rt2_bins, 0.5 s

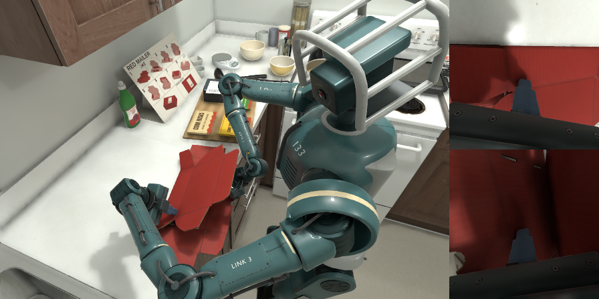R 382 3 16, 75 21 -62, 63 4 77, 0. L 470 112 47, -33 -38 -86, 0 -91 40, 0. Base. Camera 170 554 788, 19 -70 -69, -97 -23 -3

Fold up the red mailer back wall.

0 128 128 128 128 128 128 254 128 128 128 129 128 128 255 128 128 128
